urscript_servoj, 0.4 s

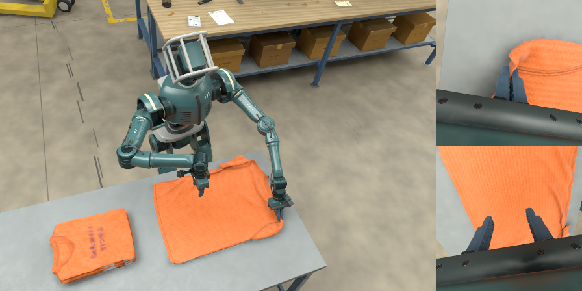R joints 101 43 -93 100 -81 93 -24, 465 -184 1069, -1 0 -100, -99 15 1, 55. L joints 77 15 -112 38 -85 37 -170, 701 181 830, 46 -10 -88, -29 -96 -4, 3. Torso joints 437. Base. Camera 1178 -677 2407, -50 41 -76, 54 84 9
servoj([1.7627, 0.7459, -1.6199, 1.7374, -1.4079, 1.6314, -0.4224]) # right
rq_move(126) # right
servoj([1.3475, 0.2552, -1.9566, 0.6546, -1.4765, 0.6530, -2.9664]) # left
rq_move(249) # left
set_torso([0.437])
set_base([0.000, 0.000, 0.0000])

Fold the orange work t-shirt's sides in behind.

servoj([1.7621, 0.7455, -1.6172, 1.7363, -1.4080, 1.6336, -0.4227]) # right
servoj([1.3628, 0.2675, -1.9562, 0.6830, -1.4938, 0.6618, -2.9428]) # left
rq_move(254) # left
set_torso([0.431])
set_base([0.000, 0.000, 0.0002])
